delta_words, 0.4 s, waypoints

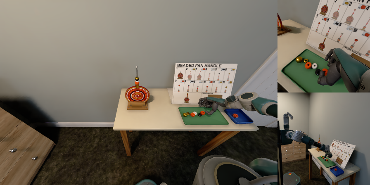R 421 508 391, -41 91 -8, -18 1 98, 24, tips 16 20 107, 17 74 108, 6 44 74, -10 40 66, -21 39 59. Base. Head -25 42. Camera 555, 0 67 74, 100 0 0

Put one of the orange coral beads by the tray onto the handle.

R right 14 down 25 near 3 ccw 1 open 1t500500500i500500500m500500500r500500500l500500499 B500500500 E501500
